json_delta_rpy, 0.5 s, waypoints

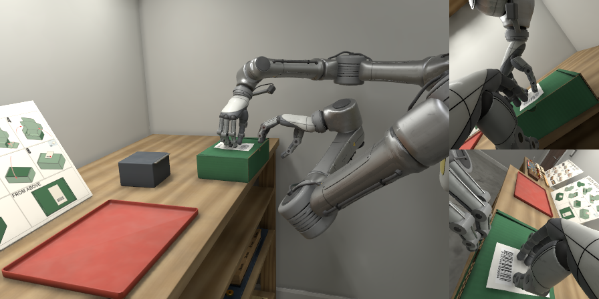R 708 -48 939, 1 2 -100, 3 100 2, 21, tips 16 32 134, 25 69 135, 6 69 135, -11 70 131. L 584 -70 935, 56 13 -82, -80 -18 -57, 64, tips 12 -11 134, 25 -91 135, 7 -91 135, -11 -91 131. Base. Camera 87 921 1226, 55 -79 -26, -83 -56 -4

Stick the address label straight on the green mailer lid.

{"right": {"position": {"x": -26.3, "y": -6.0, "z": 2.8}, "rotation": {"roll": 0.2, "pitch": 0.4, "yaw": 0.1}, "grip": 0.21, "thumb": {"thumb_x": 0.2, "thumb_y": -0.8, "thumb_z": 0.8}, "index": {"index_x": 0.0, "index_y": -0.3, "index_z": -0.1}, "middle": {"middle_x": 0.0, "middle_y": 0.0, "middle_z": -0.3}}, "left": {"position": {"x": 0.7, "y": -0.2, "z": -0.7}, "rotation": {"roll": 0.0, "pitch": -0.1, "yaw": 0.1}, "thumb": {"thumb_x": -0.5, "thumb_y": 0.3, "thumb_z": -0.1}, "index": {"index_x": -0.1, "index_y": 0.0, "index_z": -0.5}, "middle": {"middle_x": 0.0, "middle_y": -0.3, "middle_z": 0.0}, "ring": {"ring_x": 0.0, "ring_y": -0.3, "ring_z": 0.0}}, "base": {"forward": -0.1, "left": -0.1, "turn_left": 0.0}}
